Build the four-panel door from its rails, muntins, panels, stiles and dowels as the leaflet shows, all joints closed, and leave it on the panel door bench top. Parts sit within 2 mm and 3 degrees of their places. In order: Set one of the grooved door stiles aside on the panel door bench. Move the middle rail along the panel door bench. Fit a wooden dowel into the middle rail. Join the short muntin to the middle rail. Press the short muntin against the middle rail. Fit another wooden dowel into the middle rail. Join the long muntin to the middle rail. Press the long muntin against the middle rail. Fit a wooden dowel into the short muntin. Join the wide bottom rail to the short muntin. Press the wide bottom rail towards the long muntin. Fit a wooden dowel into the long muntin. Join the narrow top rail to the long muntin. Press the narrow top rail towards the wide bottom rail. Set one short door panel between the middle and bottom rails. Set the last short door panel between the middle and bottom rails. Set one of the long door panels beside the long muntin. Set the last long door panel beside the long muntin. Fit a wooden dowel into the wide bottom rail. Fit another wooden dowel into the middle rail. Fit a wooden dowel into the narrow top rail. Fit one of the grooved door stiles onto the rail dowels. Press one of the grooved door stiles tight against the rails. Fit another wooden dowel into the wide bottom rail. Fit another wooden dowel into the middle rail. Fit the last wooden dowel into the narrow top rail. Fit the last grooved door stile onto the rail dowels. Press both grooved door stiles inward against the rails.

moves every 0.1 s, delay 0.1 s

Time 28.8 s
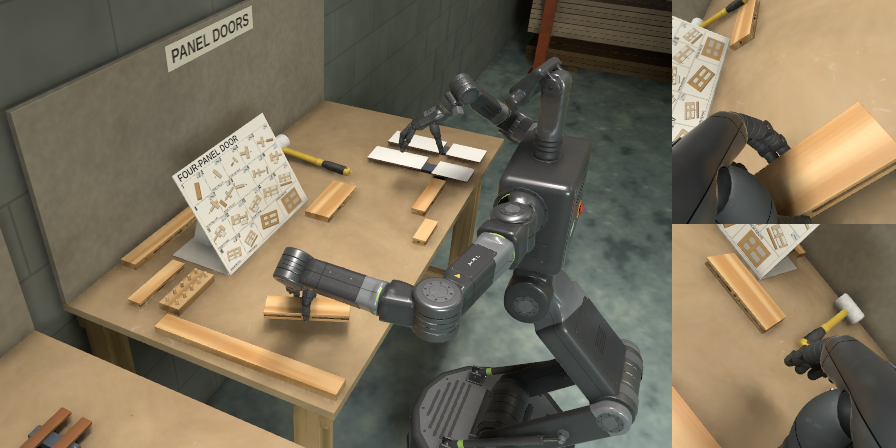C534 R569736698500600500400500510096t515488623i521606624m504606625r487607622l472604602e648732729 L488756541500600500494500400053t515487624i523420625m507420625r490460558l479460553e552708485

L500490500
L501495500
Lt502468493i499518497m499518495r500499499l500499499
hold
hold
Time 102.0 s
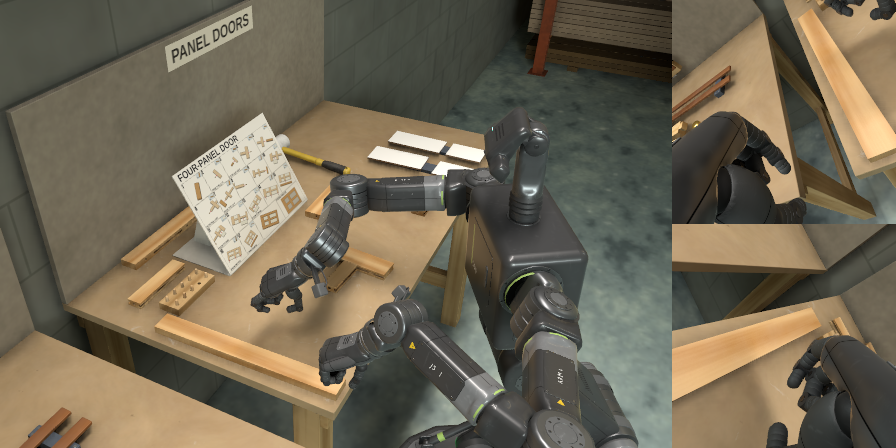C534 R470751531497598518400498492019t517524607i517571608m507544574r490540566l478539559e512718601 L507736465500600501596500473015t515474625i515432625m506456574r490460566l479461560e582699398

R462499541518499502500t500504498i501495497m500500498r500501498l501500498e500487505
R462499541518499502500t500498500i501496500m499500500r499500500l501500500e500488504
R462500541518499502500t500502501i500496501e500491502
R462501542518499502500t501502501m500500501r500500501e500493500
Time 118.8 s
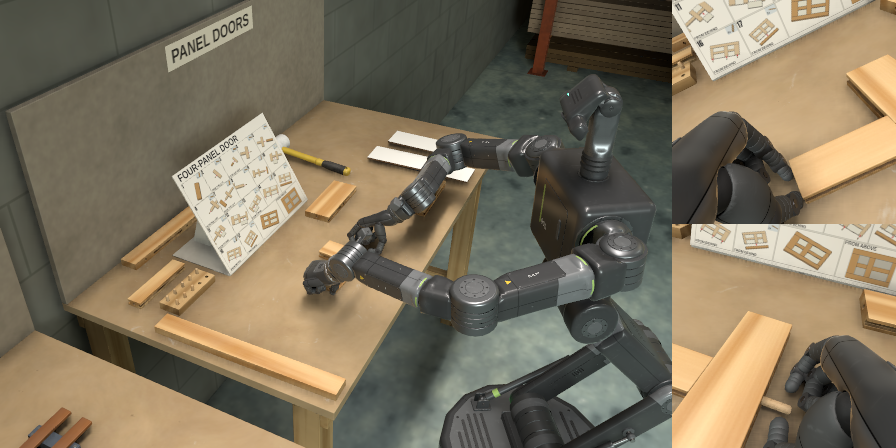C534 R523773615477589460414500551014t518527606i517568608m507544574r490540566l479539560e593735691 L499770572516595527586500449004t515467625i516440626m507456574r490460566l478461559e574717498

R503492503e501493504 L499499496
R504486505 L499498496
R505482506 L499498496
R505477506 L500498497
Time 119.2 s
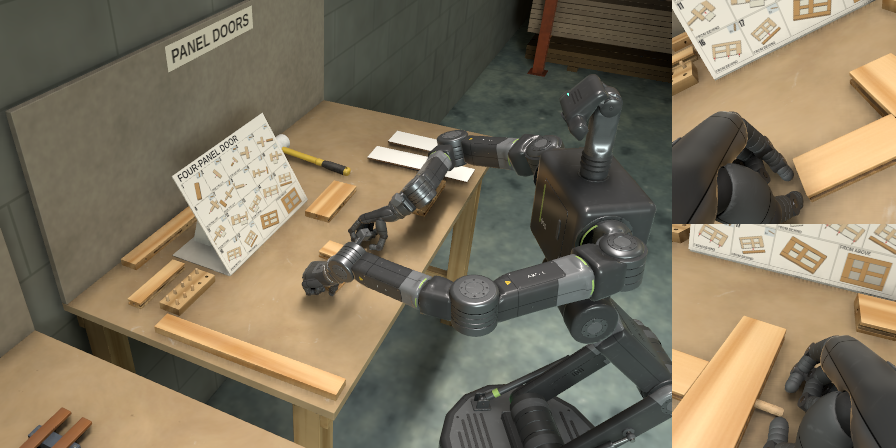C534 R524769617477589460414500551014t518527606i517568608m507544574r490540566l479539560e593731693 L498770570516595527586500449004t515467625i516440626m507456574r490460566l478461559e574717498

R505476505 L501499498
R504478504
R503482502
R502489501
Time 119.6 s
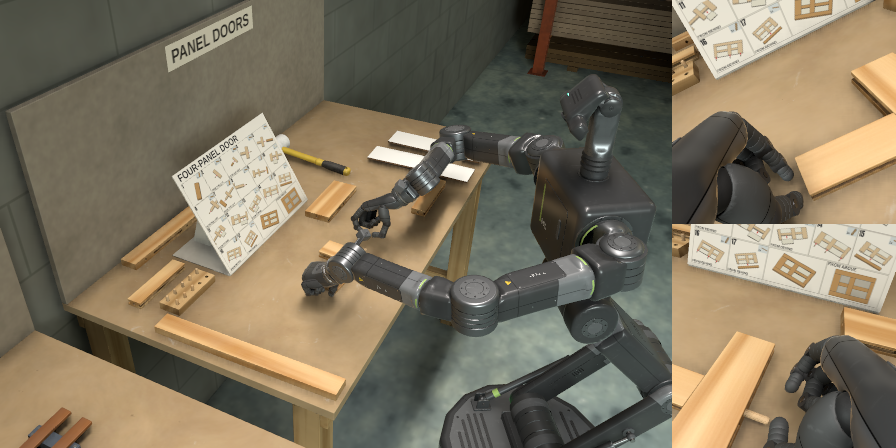C534 R525761619477589460414500551014t518527606i517568608m507544574r490540566l479539560e594728695 L498770570516595527586500449004t515467625i516440626m507456574r490460566l478461559e574717498

hold
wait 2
Rt500499501i500501502m500500501
Rt500493509i500509511m499501512
Rt500482517i500523517m498509532
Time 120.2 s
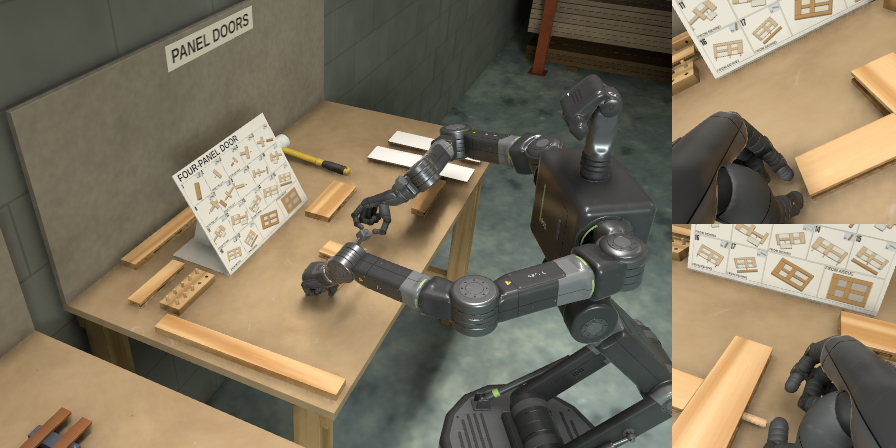C534 R525760619477589460414500551015t518526607i517569609m507544575r490540566l479539560e594728695 L498770570516595527586500449004t515467625i516440626m507456574r490460566l478461559e574717498

Rt500470516i504532513m499538546
Rt501472508i505525505m500559537
R501498499t498479500i506512500m502545519
Rt497490498i504505499m502526502
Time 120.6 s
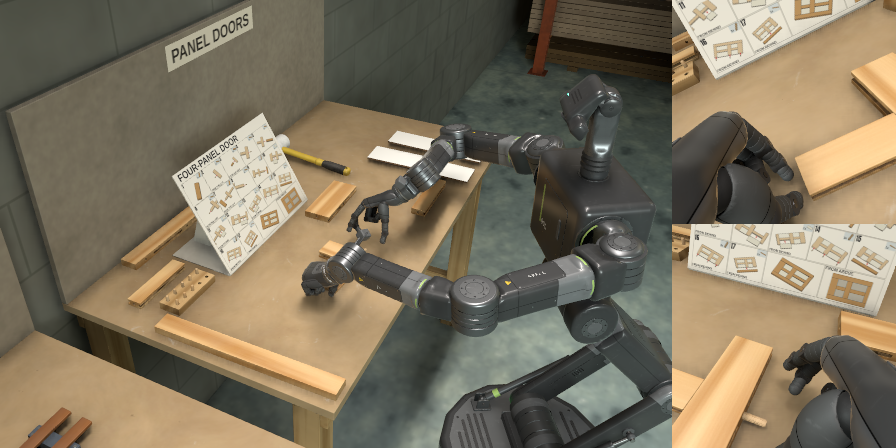C534 R525760619477589460414500551085t518495625i521602625m505588625r490540566l479539560e594728695 L498770570516595527586500449004t515467625i516440626m507456574r490460566l478461559e574717498

Rt497495499m501511500
hold
Ri500501500m500504500
hold
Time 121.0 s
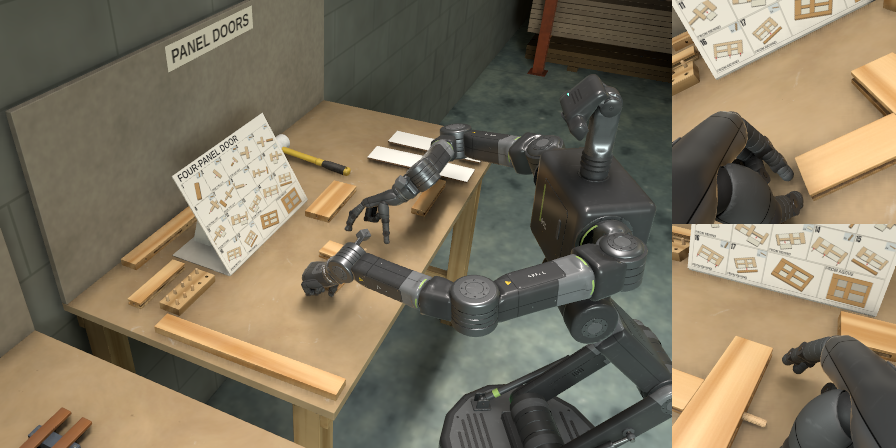C534 R525760619477589460414500551096t515488623i524605624m507606626r490540566l479539560e594728695 L498770570516595527586500449004t515467625i516440626m507456574r490460566l478461559e574717498

L501495499
L501487499
L502478498
L504473496
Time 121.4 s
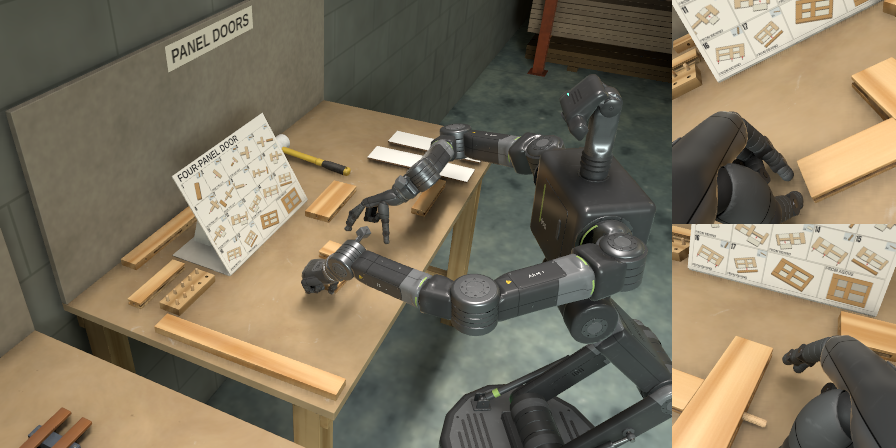C534 R525760619477589460414500551096t515488623i524606624m507606625r490540566l479539560e594728695 L498767570516595527586500449004t515467625i516440626m507456574r490460566l478461559e574716498

L511473489499499500500
L520478480498498501500e509481471
L529485470497497502500e516481459
L536491463496497502500e522484454
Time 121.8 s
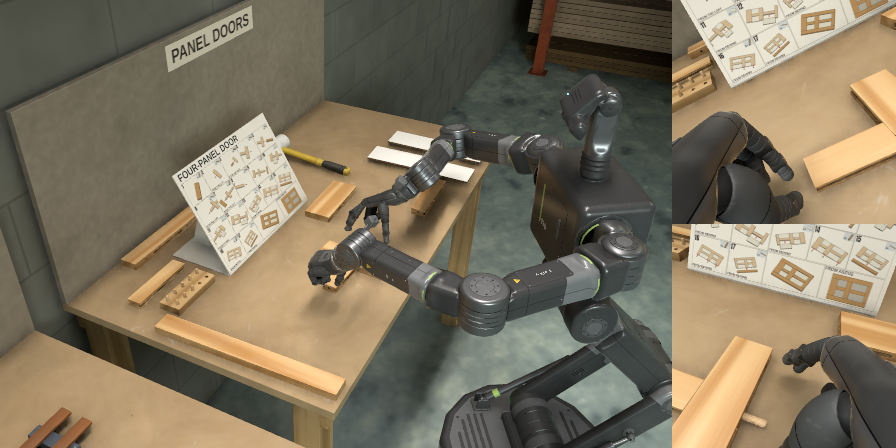C534 R525760619477589460414500551096t515488623i524606624m507606625r490540566l479539560e594728695 L503758565514596525587500451004t515467625i516440626m507456574r490460566l478461559e576710491

L540495459496497501500e527489453
L541497458496497501500e530489455
L542498458496496501500e533492457
L541498459495496501500
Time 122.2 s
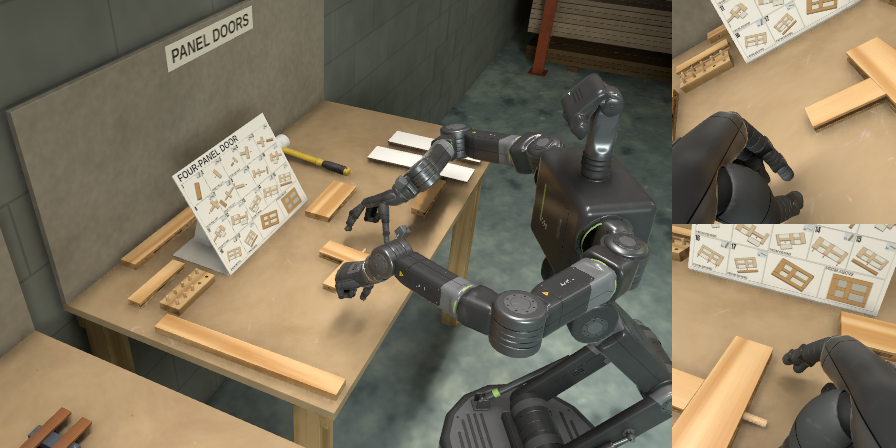C534 R525760619477589460414500551096t515488623i524606624m507606625r490540566l479539560e594727695 L521756547510598520590500456004t515467625i516440626m507456574r490460566l478461559e590704467

L541499458495496501500
L541499459495497502500
L541500458495497502500
L541499458495497501500
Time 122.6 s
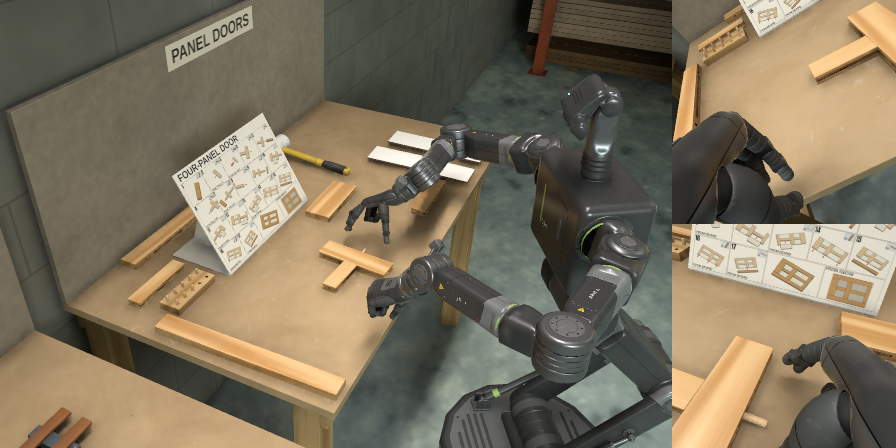C534 R525760619477589460414500551096t515488623i524606624m507606625r490540566l479539560e594727695 L536756532506599514592500461004t515467625i516440626m507456574r490460566l478461559e603703456

L541499458496496501500
L541499458496496501500
L539500457495496502500
L535501456495497501500
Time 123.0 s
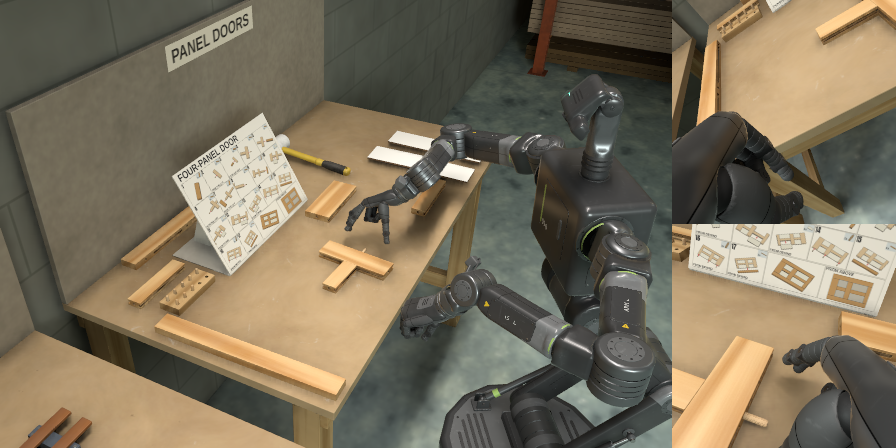C534 R525760619477589460414500551096t515488623i524606624m507606625r490540566l479539560e594728695 L554756513503600508594500467004t515467625i516440626m507456574r490460566l478461559e630705443

L534501457495497501500
L534501460495497501500
L534501467496497501500
L531501478497498501500
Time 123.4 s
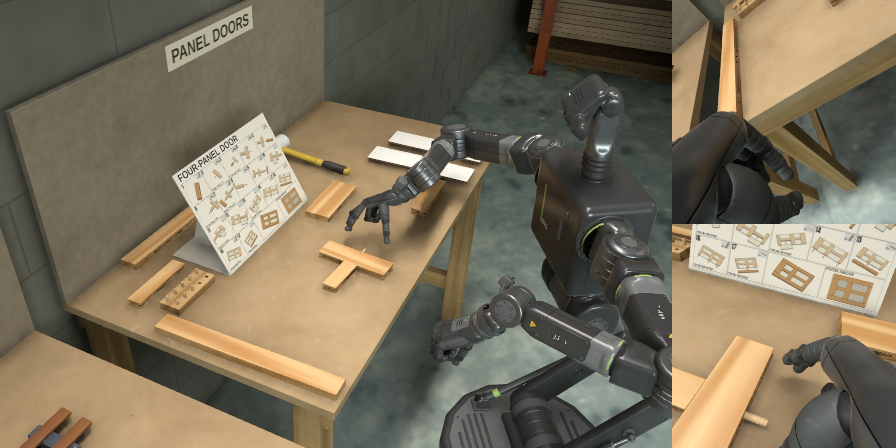C534 R526759619477589460414500551096t515488623i524606624m507606625r490540566l479539560e594728695 L568756496500600502596500471004t515467625i516440626m507456574r490460566l478461559e653707440

L522500488
L510500495499499500500
hold
hold
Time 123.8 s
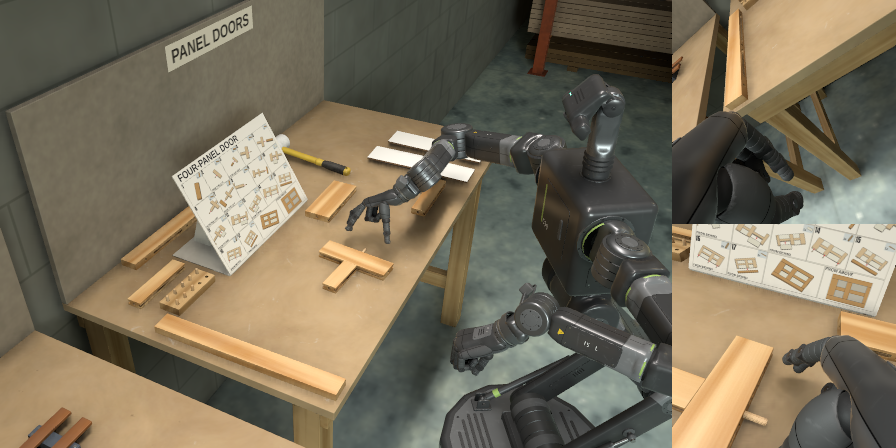C534 R526759619477589460414500551096t515488623i524606624m507606625r490540566l479539560e594728695 L574757493499600500596501472004t515467625i516440626m507456574r490460566l478461559e662708440

hold
L500499501
hold
B502500501
B510501505
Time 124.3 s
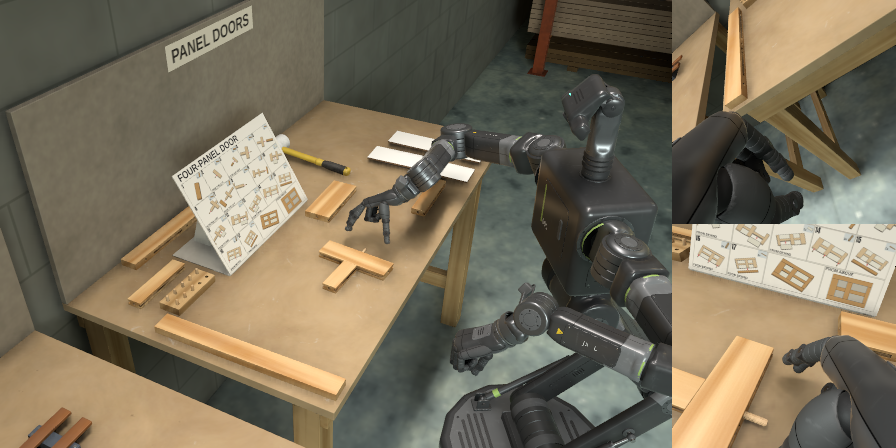C534 R526759619477589460414500551096t515488623i524606624m507606625r490540566l479539560e594728695 L574757493500600500596500472004t515467625i516440626m507456574r490460566l478461559e661708440

B522503510
B533505516
B543506521
B552507526
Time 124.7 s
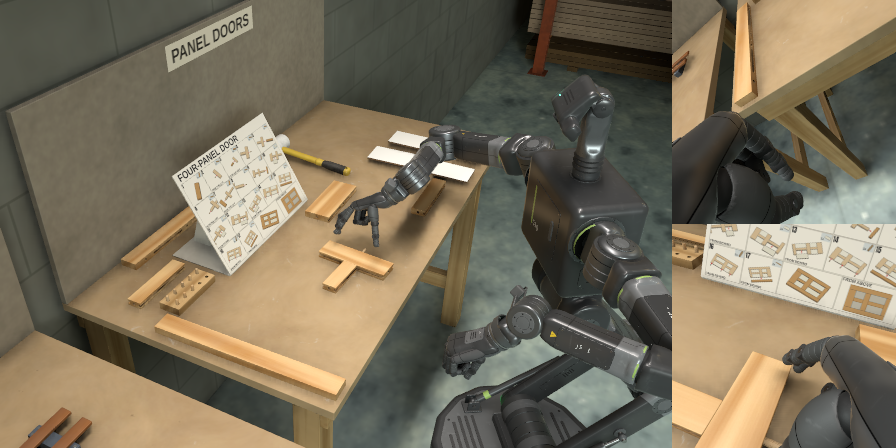C534 R515759613478589460412500548096t515488623i524606624m507606625r490540566l479539560e583728692 L568756489499600500597501476004t515467625i516440626m507456574r490460566l478461559e657708439

B559509529
B564510531
B565510531
B566510532
